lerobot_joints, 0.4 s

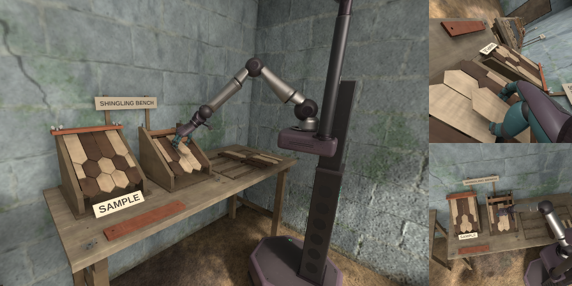R joints -21 54 9 81 -117 -13 57, 630 338 955, 42 -7 -91, 18 98 0, 53, tips 15 12 124, 23 80 125, 6 80 126, -10 43 56, -22 42 51. Torso joints 770. Base. Camera -170 1168 1264, 55 -80 -25, -82 -57 4
{"j1.pos": -20.9, "j2.pos": 53.7, "j3.pos": 8.8, "j4.pos": 80.9, "j5.pos": -116.7, "j6.pos": -12.7, "j7.pos": 56.6, "grip.pos": 55, "thumb_x.pos": 15.0, "thumb_y.pos": 12.2, "thumb_z.pos": 124.4, "index_x.pos": 23.3, "index_y.pos": 80.0, "index_z.pos": 125.2, "middle_x.pos": 6.2, "middle_y.pos": 80.1, "middle_z.pos": 125.7, "ring_x.pos": -9.9, "ring_y.pos": 43.2, "ring_z.pos": 55.6, "little_x.pos": -21.8, "little_y.pos": 41.6, "little_z.pos": 50.5, "t1.pos": 769.7, "forward.pos": 0.0, "left.pos": 0.0, "turn_left.pos": 0.0}

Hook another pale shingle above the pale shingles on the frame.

{"j1.pos": -20.0, "j2.pos": 55.2, "j3.pos": 10.0, "j4.pos": 80.3, "j5.pos": -116.6, "j6.pos": -12.0, "j7.pos": 55.5, "grip.pos": 40, "thumb_x.pos": 15.5, "thumb_y.pos": 21.6, "thumb_z.pos": 123.9, "index_x.pos": 23.3, "index_y.pos": 75.5, "index_z.pos": 125.2, "middle_x.pos": 6.2, "middle_y.pos": 76.1, "middle_z.pos": 125.2, "ring_x.pos": -10.2, "ring_y.pos": 42.6, "ring_z.pos": 55.8, "little_x.pos": -21.1, "little_y.pos": 40.8, "little_z.pos": 51.0, "t1.pos": 770.1, "forward.pos": 0.0, "left.pos": 0.0, "turn_left.pos": 0.0}
